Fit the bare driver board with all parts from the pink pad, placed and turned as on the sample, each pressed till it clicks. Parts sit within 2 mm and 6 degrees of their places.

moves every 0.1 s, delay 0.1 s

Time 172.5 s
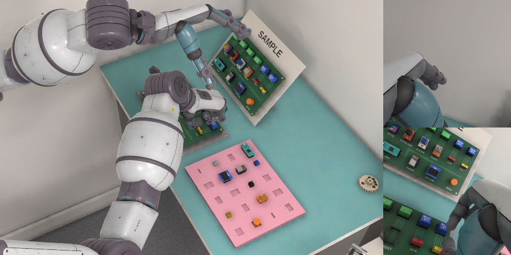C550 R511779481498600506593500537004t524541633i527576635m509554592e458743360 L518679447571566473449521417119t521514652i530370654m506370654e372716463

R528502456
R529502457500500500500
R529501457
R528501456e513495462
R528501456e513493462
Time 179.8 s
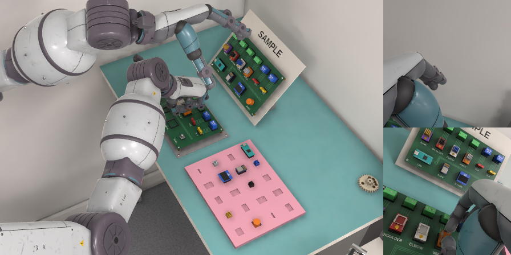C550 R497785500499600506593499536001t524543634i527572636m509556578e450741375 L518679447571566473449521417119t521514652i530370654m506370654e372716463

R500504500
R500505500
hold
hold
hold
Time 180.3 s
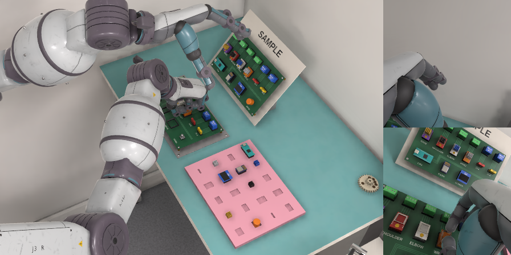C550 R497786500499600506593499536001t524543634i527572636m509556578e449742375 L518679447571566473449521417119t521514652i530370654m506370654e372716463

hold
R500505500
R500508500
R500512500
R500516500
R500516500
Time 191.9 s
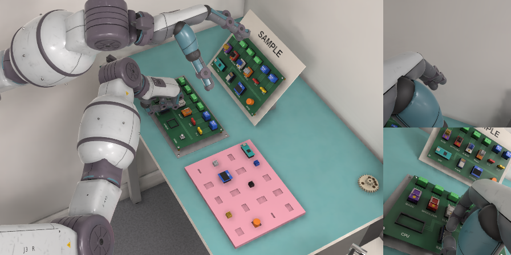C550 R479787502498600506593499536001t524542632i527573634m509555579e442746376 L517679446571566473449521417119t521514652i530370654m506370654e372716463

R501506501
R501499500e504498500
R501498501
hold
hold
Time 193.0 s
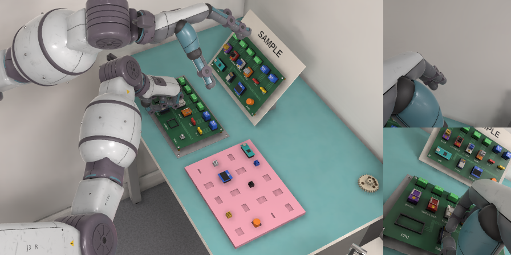C550 R479786502498600505593500536001t524542634i527572635m509555579e443745376 L518679447571566473449521417119t521514652i530370654m506370654e372716463

Rt500499500i500502500
Ri500502500m500499504
R500498500m500500507
R500495500i499501500m500500507
R500492500m499500508
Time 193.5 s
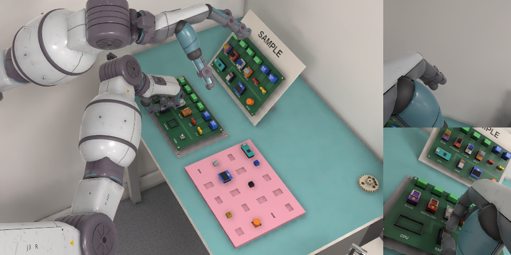C550 R479785502498600505593500536004t524541633i527575635m509555584e443745376 L518679447571566473449521417119t521514652i530370654m506370654e372716463

R500492499t500499500i499501500m499500507
R503492496i500501500
R506493491
R511495484m500500501e514500485
R516497477m500500501e520499477
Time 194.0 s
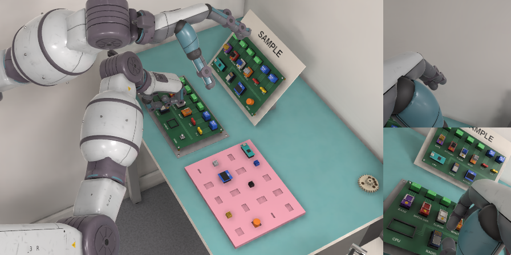C550 R481781500498600505593500536005t524540633i526576635m508555592e444745375 L518679447571566473449521417119t521514652i530370654m506370654e372716463

R524498467e520502469
R529498461500500500500e518503464
R530499459e518503462
R529499459
R530500459499500500500
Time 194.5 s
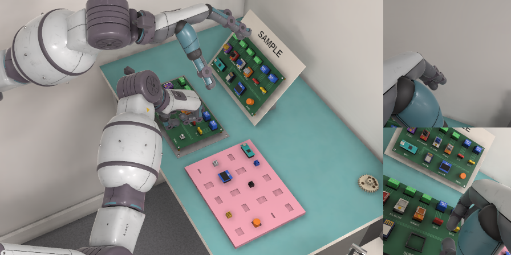C550 R495779481499600506593499536005t524540633i527576635m508554592e454746358 L518679447571566473449521417119t521514652i530370654m506370654e372716463

R530501460
R530501460
R529502459e514495461
R529503459e514494461
R529504461500500499500e511494464
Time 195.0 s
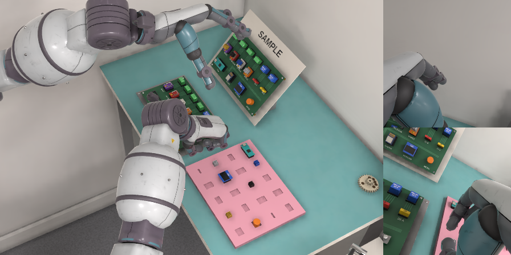C550 R511779458499600505593499536005t524540633i527576635m508554592e462745337 L518679447571566473449521417119t521514652i530370654m506370654e372716463

R523509467
R519507475
R513511483
R507514489499500500500
R503509496
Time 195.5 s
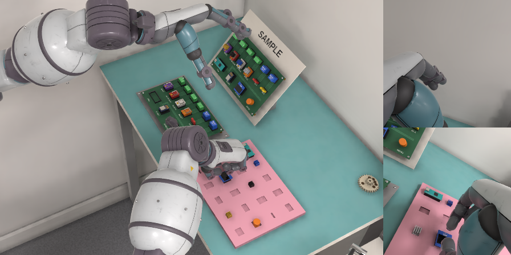C550 R521784443500600505593498536005t524540633i527576635m508554592e465743322 L518679447571566473449521417119t521514652i530370654m506370654e372716463

hold
hold
R499501500
hold
hold
R501503500
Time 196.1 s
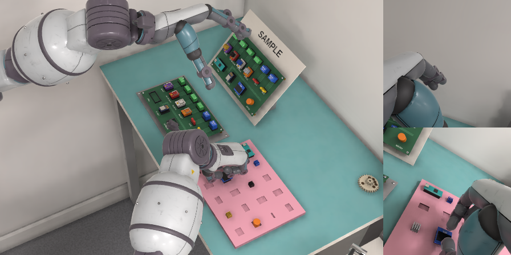C550 R522785443500600505593498536005t524540633i527576635m508554592e465744321 L518679447571566473449521417119t521514652i530370654m506370654e372716463

R501507500
R500508500
R500506500
hold
hold
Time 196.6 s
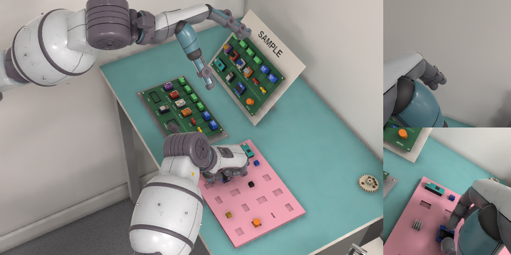C550 R522788443500600505593498536005t524540633i527576635m508554592e464744321 L518679447571566473449521417119t521514652i530370654m506370654e372716463

Rt500502500i500498500
Rt500505500i500495500
hold
Rt500500501i500495500
R500502500t500501499i500498499
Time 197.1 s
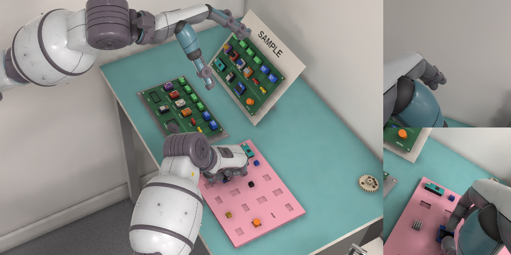C550 R522788443500600505593498536002t524542634i527574636m508554592e464744321 L518679447571566473449521417119t521514652i530370654m506370654e372716463

Rt501504497i501496497m500500497
Rt501507496i501494496m500500496
Ri501494497m500500496
Rm500500496
Rm500500496
Rm500500496
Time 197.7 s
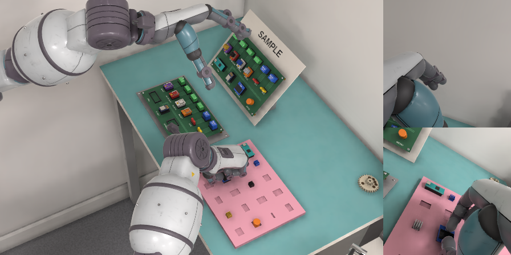C550 R522788443500600505593498536002t524542633i527574635m508555588e464744321 L518679447571566473449521417119t521514652i530370654m506370654e372716463

hold
R500500500m500500496
R500499500
R500497500m500500496
R500495500
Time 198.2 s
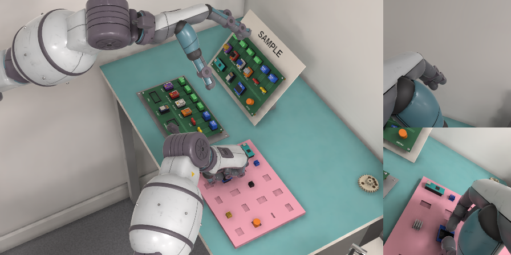C550 R522788443500600505593498536002t524542633i527574635m508555581e464744321 L518679447571566473449521417119t521514652i530370654m506370654e372716463

R500493500m500501498
R500492500
R498490504
R494489508
R488490515
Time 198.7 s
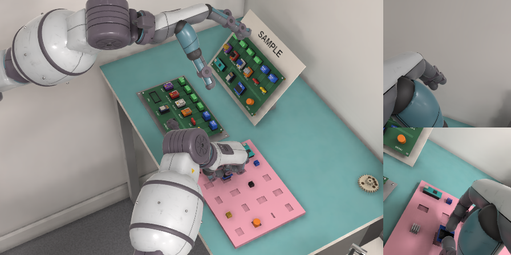C550 R522784444500600505593498536003t524542633i527574635m508556579e465744322 L518679447571566473449521417119t521514652i530370654m506370654e372716463

R483493522e498502520
R477495530e496503527
R473496536e492504534
R470496539e489505537
R470497539e488504537
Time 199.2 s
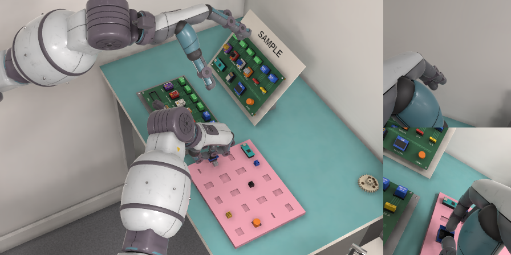C550 R511780457500600505593498536003t524542633i527574635m508556578e463745334 L518679447571566473449521417119t521514652i530370654m506370654e372716463

R470499538e487503536
R471498539e487501536
R471501538e486500536
R472503535e485500533
R476502530e487499528
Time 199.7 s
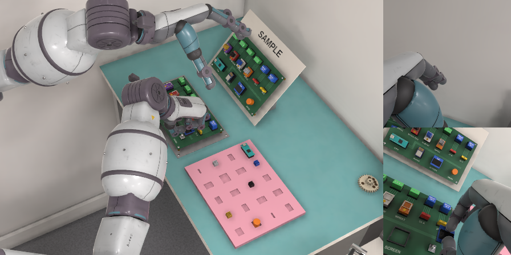C550 R495780478500600504593499536003t524542633i527574635m508556578e456746354 L518679447571566473449521417119t521514652i530370654m506370654e372716463

R482503524
R488506516
R493506509
R497504504
hold
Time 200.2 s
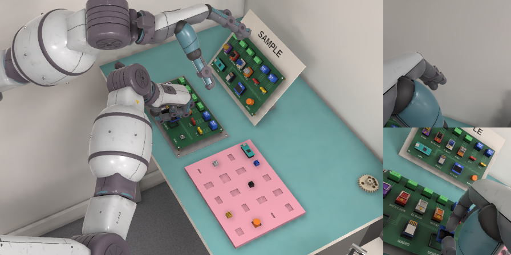C550 R486782490500600504593499536003t524542633i527574635m508556578e450746365 L518679447571566473449521417119t521514652i530370654m506370654e372716463

hold
hold
R500503499501500501500
R499506499
R499506499
R500504500
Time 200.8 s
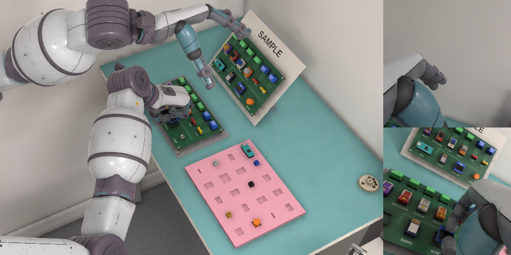C550 R486784490499600505593499536003t524542633i527574635m508556578e450747364 L518679447571566473449521417119t521514652i530370654m506370654e372716463

R500504500
R500504500
R500504500
R500504500
hold
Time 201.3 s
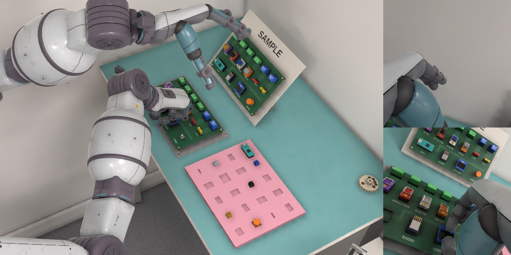C550 R486786490499600505593499536003t524542633i527574635m508556578e449747364 L518679447571566473449521417119t521514652i530370654m506370654e372716463

hold
R500505500
R500508500501500501500
R500511499
R500515500
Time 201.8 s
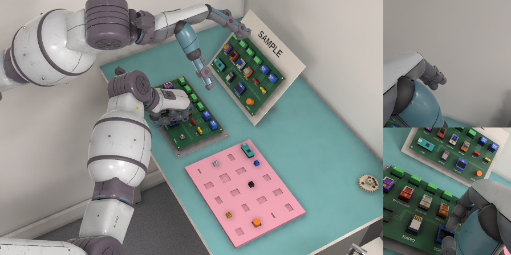C550 R486786490498600507593499536003t524541632i527574634m508556578e449747364 L517679447571566473449521417119t521514652i530370654m506370654e372716463

R500515500
hold
hold
R500512500
R500506500
